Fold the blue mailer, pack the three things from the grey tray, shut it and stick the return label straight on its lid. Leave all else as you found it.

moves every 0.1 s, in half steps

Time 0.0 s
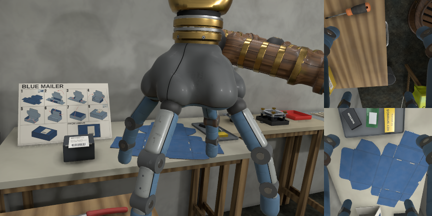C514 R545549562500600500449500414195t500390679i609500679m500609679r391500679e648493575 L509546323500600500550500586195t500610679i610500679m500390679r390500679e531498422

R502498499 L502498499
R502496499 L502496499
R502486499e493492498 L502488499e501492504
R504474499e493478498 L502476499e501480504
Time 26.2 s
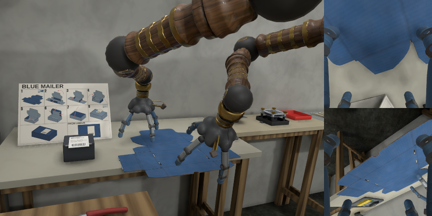C514 R541595449482585550455448572195t500390679i609500679m500610679r391500679e589499504 L473606533494600507564509424195t500610679i610500679m500390679r390500679e471509427

hold
hold
Rt500507503i496500502m500496502r504500502 L502498499
Rt500541512i482501507m500478508r518501507
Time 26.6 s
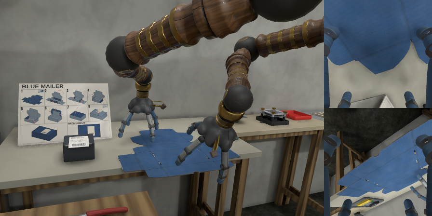C514 R541595449482585550455448572192t500395681i607500680m500607680r393500680e589499505 L473606533494600507564509424195t500610679i610500679m500390679r390500679e471509427

Rt500580509i456503512m500451512r544502512
Rt500605490i434505509m499437509r566503509
Rt500597468i446504504m499448504r554503504
Rt500558472i469502500m500469499r531502500
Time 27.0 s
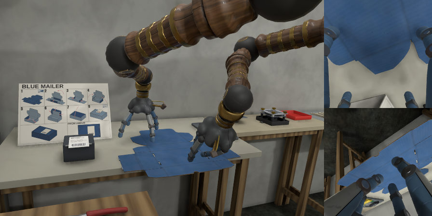C514 R541595449482585550455448572010t500515670i545505691m499545691r455503691e589499505 L473606533494600507564509424195t500610679i610500679m500390679r390500679e471509427

Ri490501500m500487499r510501500
Rt500504497i496500499m500494499r504500499
Rt500494505i491498491m500485489r517499489
Rt500487509i489496470m501491470r511497470
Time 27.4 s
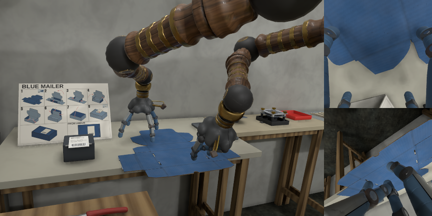C514 R541595449482585550455448572000t500524664i532504685m499528685r472503685e589499505 L473606533494600507564509424195t500610679i610500679m500390679r390500679e471509427

Rt500475516i497496450m501495451r501497450
Rt500480513i505497457m501505452r491497457
Rt500484510i509499473m501499467r489499473
Rt500493503i506499493m500505487r494500493
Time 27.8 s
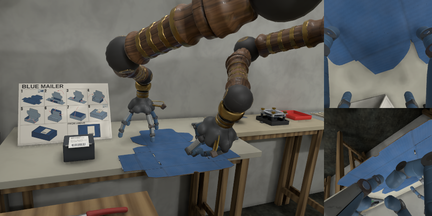C514 R541595449482585550455448572007t500505676i532500636m500532636r468500635e589499505 L473606533494600507564509424195t500610679i610500679m500390679r390500679e471509427

Ri503500496m500503496r497500496
Ri501500497m500502497
R493514494504500500500t500499501 L504502499
R477542483510500505500 L504510499
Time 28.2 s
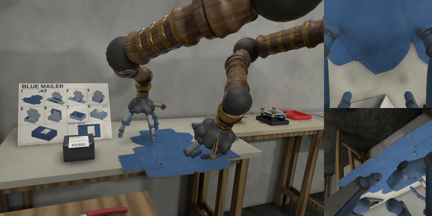C514 R540598449481584552455446571015t500500679i534500633m500534632r466500633e588500503 L474606533494600507564509424195t500610679i610500679m500390679r390500679e471509427

R468562476515500507500e454544445 L501516497
R466566476517500506500e454544438 L501518497
R472566483512500504500e468542448 L502514499
R481566490506500504500e485538465 L504510499
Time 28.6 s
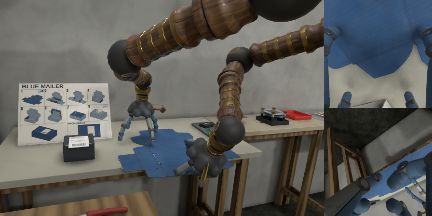C514 R532613445479577560458437565014t500500679i534500632m500534632r466500633e578511490 L473610533494600507564509424195t500610679i610500679m500390679r390500679e473511428

R487558505e498528484 L504508500
R487544522e506512500 L504506500
R486526537 L504506499
R485508546 L504510499
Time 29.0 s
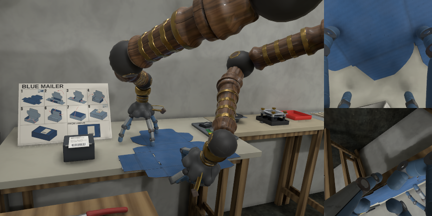C514 R529621450478576561458437565015t500500679i534500632m500534632r466500633e578514489 L473611533495600506564508423195t500610679i610500679m500390679r390500679e474512428

R489486538500500500500 L504512499
R496460518e503468520
R500438506e499456522
R498424505e503452525
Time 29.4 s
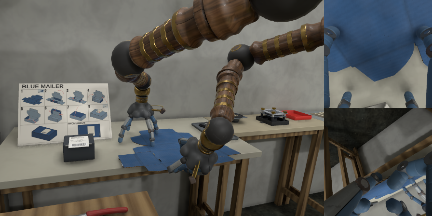C514 R527612455478577560458437565015t500499679i534500632m500534632r466500633e580508494 L473612533496600505564506423195t500610679i610500679m500390679r390500679e475512429

R497416514502498499500e506446528
R496410523504494500500e507436530 Lt500499501
R492410531508492499500e509434531
R487410539510490498500t500502499e510428528
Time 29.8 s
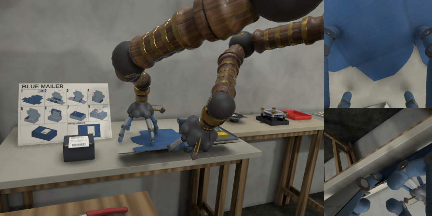C514 R525592460475574562454435560016t500498680i534500632m500534632r466500633e581495500 L473612533497600504564505423195t500610679i610500679m500390679r390500679e475512430

R485416550512488498500t500503498e512422526 L503510497
R483422558512486498500e519420527
R479428565513486500500t500504498e525426527
R476436573513488500500e529432528
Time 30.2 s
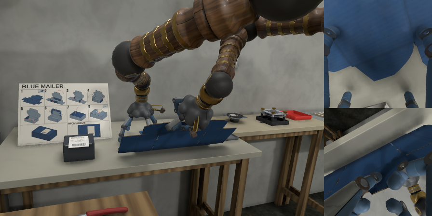C514 R520576474469569565448430549015t500499679i534500632m500534632r466500633e585478506 L473612533497600504564505423195t500610679i610500679m500390679r390500679e475512430

R475448577515488499500e531436525
R473456583515486499500e531446521 Lt500500499
R472468585512488498500t500503498e533458520
R474480584510490498500e530468517
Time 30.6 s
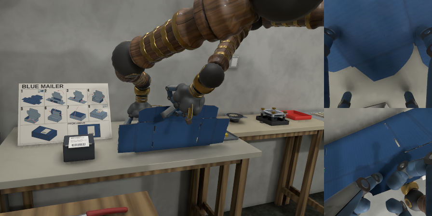C514 R514567492464563569443427537014t500501678i534500632m500534632r466500633e592465510 L473612533497600504564505423195t500610678i610500679m500390679r390500679e475512430

R475492582508492499500e527478516
R475500577506494500500e522490513 Lt500499501
R478510572e519500512 Lt500499501
R478514568t500500501e517506511
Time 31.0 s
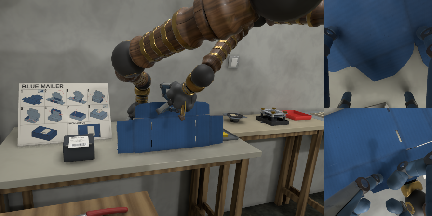C514 R508569509463561570441426533012t500502677i534500632m500534632r466500633e597462513 L473612533496600504564506423195t500610678i610500679m500390679r390500679e475512429

R481520563e517516513 Lt500499501
R481522558t500499500e509520507
R494508524t500504497
R515474467501498502500t500502498
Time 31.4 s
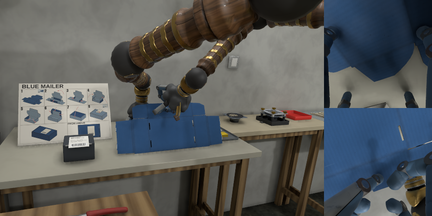C514 R505571517462561570441426533010t500504676i534500632m500534632r466500633e599464515 L473612533496600504564506423195t500610679i610500679m500390679r390500679e474512429

R529458423t500497501e491480493
R536470406500502500500t500494503e477490485 Lt500498501
R536490401498504501500e473510484
R536506401492508501500e470528483
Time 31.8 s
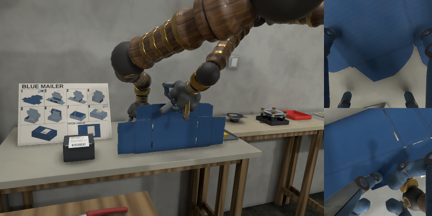C514 R512566497462562569442426534015t500499679i534500632m500534632r466500633e596462512 L473612533496600505564506423195t500609679i610500679m500390679r390500679e474512429

R535518404490512502500t500498501e465538481
R536530406488514502500e465546481
R534540408487514500500t500500501e467558480
R533550415487514500500t500501500e468568476
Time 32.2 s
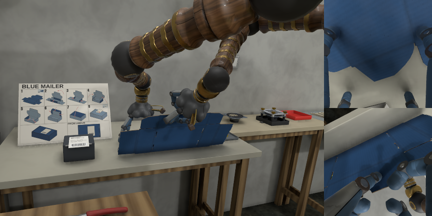C514 R519573477468568567447429547016t500498680i534500632m500534632r466500633e588471508 L473612533496600504564506423195t500610679i610500679m500390679r390500679e475512429

R528560421488514502500t500502499e469572473
R527568428488514502500e476576475
R524576438487514500500e482578475
R521582447487514500500e489578476 Lt500498500
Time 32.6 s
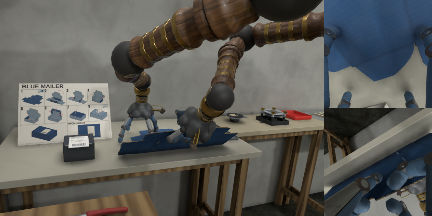C514 R524590462475573563453433558015t500500679i534500632m500534632r466500633e582488502 L473612533496600504564506423195t500610679i610500679m500390679r390500679e475512429

R518584457488512502500e494572477
R515584467492510501500e499568479
R509580479494506500500e501560480
R506574487e502550482
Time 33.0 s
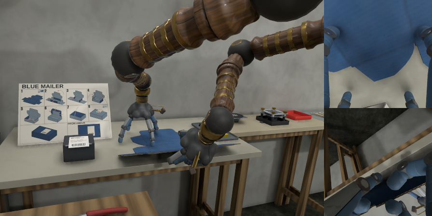C514 R527608455478576561458436565012t500500679i534500632m500532628r466500633e580503496 L473612533496600505564506423195t500610678i610500679m500390679r390500679e475512429

R504572494e503542484
R502572499m500503504e503540484 Lt500498501
R501554502e505530490
R503524501m500502504
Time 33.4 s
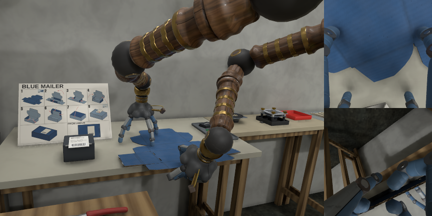C514 R528621454478576561458436565014t500500679i534500632m500534631r466499632e580513491 L473612533496600504564506423195t500609679i610500679m500390679r390500679e475512430

R501502502m500502504 Lt500499501
Lt500499501
Rr500502499
L509494495t500500501
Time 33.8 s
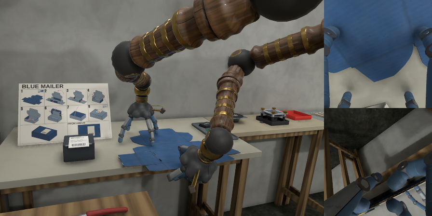C514 R528621454478576561459436565016t500500679i534500632m500536633r466499632e580513491 L473612533496600504564506423195t500608679i610500679m500390679r390500679e475512430

L518470491507504506500
Rm500499500r500502500 L534458483506510504500t500501500e471484472
L557470468505518502500t500501499e470486471
L573486460505524502500e474494471
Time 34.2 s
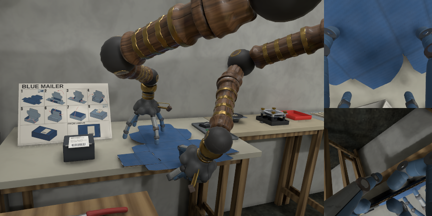C514 R527621454478577560458437565016t500500679i534500632m500536634r466500632e580513491 L483606528494599509556511418195t500609679i610500679m500390679r390500679e468509424

Rm500498499 L579492460505526502500
L580492462503524503500
Rm500498498 L579494460503524501500
L568502464502522499500
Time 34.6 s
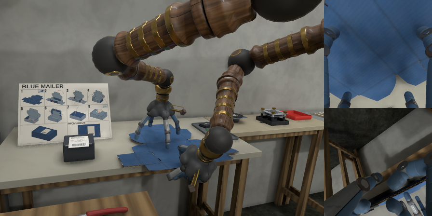C514 R527621454478577560458437565015t500500679i534500632m500534632r466501632e580513492 L499605520494599514539515409195t500610679i610500679m500390679r390500679e464510417

L548518474500516500500e503510497
L529530485500508500500e508512505
Rr500500501 L513538495
R504486499r500500501 L506534498
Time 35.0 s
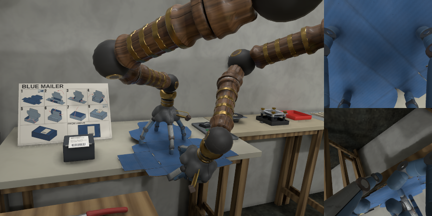C514 R527621454478577561458437565014t500500679i534500632m500534632r466501632e580513491 L504610517496599512534513407195t500609679i610500679m500389679r390500679e465512417

R504460494m500501500 Lm500501500
R501444497r500499500e497466514 L505520496t500501500
R497440510e499456520 L505516496
R492442524t500504498e510460526 L504514494
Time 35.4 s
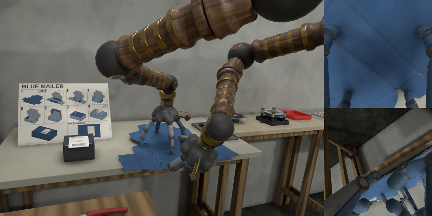C514 R527610455478577560458437565021t500494682i534500632m500534632r466500633e580506494 L504611517497600510534510406195t500610679i610500679m500391679r390500679e466512419

R489448538t500507496e516460531 L504514494
R485460550t500509495e518460532 L504514494
R483474558t500511494e522466530 L504514492
R480488561495502498500e530472534
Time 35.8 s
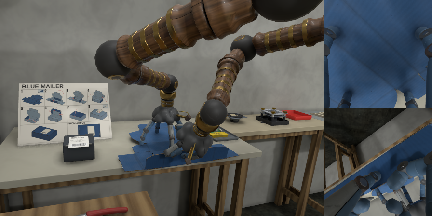C514 R523603465478577559457438566018t500496680i534500632m500534632r466500633e584499501 L505611516497599510534510406195t500607680i610500679m500390679r390500679e466512418

R479502563490502495500t500510495e537480537 Lt500503499
R487504541493500498500t500510495e526490524
R506496498503500503500e497500497 Lt500504499
R518494457510500503500e477512479 Lt500504499
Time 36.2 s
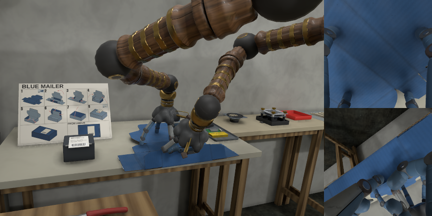C514 R522603469479579558457440567009t500505676i534500632m500534632r466500633e587496504 L505611517497600509533510406195t500608679i610500679m500390679r390500679e466512418

R523502436510500503500t500504497e469526467 Lt500504499
R526516431t500500499e469534462 Lt500505498
R524528433503500501500t500498501e473538463
R521526452t500496503 L503514497
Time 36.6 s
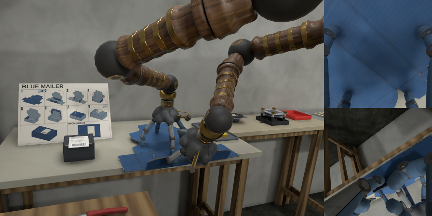C514 R527607455478577560458437565009t500506675i534500632m500534632r466500633e580503496 L505611516497599510534510406195t500610678i610500679m500390679r390500679e466513418

R511514479t500494503 Lt500503499
Rt500495502
Rt500497502
Lt500502500
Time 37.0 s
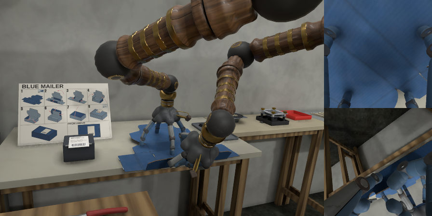C514 R528608454478577561458437565015t500500679i534500632m500534632r466500633e580505495 L505611516497599510534510406195t500611678i610500679m500390679r390500679e466513418

R513484500492496496500 L503496497t500494501i494500500m500506500r506500500
R529458504481492490500 L503468497t500487501i489500500m500511500r511500500
R541440508473490484500e561440571 L500440496508500504500i488500500m500512500r512500500e481472488
R546436509470488483500e569434572 L500426494503504503500t500491500i489500500m500511500r511500500e480460492
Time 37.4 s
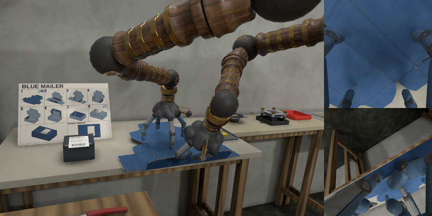C514 R534599454482586547449450570014t500500679i534500632m500534632r466500633e587498504 L505602516495599513533514407176t500598679i597500679m500403679r403500679e463510416

R547436512470486483500e580436573 L496436482501510502500t500495500i489500500m500511500r511500500e481468488
R552436519470486483500e592438570 L489458466496520501500t500495500i489500500m500511500r511500500e477472479
R558440530473484484500e607438569 L487476454494526500500t500494500i489500500m500511500r511500500e478478476
R565446544476480487500e622438566 L486486450492528501500t500493500i489500500m500512500r511500500e480482473
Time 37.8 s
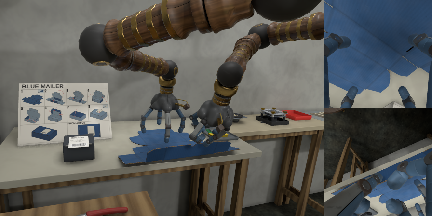C514 R545586459487596527436471571014t500500679i534500632m500534632r466500633e606484518 L502594508496599511518512402155t500591679i584500679m500416679r416500679e457503411

R572452557480478492500e637438558 L487492447492528501500t500492500i489500500m500512500r511500500e483486477
R575458564483478495500e643438547 L488494449492528501500t500491500i489500500m500512500r511500500e482484475
R572464569486478497500e643440535 L486492450492528503500t500491500i488500500m500512500r512500500
R568468573489478500500e645444523 L485494448490530502500t500491500i488500500m500512500r512500500
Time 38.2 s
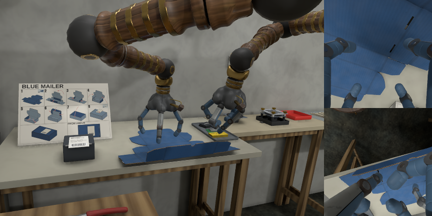C514 R561577473486598513423481562014t500500679i534500632m500534632r466500633e636471529 L499593496497600506495506400129t500580679i570500679m500431679r430500679e452498404

R559476578492478503500e638448511 L485494448490530502500t500491500i488500500m500512500r512500500
R545486588493478505500e623458499 L485494448492528501500t500491500i488500500m500512500r512500500
R527498597498480507500e605470495 L485494448492528501500t500490500i488500500m500512500r512500500
R511508598502482512500e580486492 L485494448491528503500t500489500i488500500m500512500r512500500
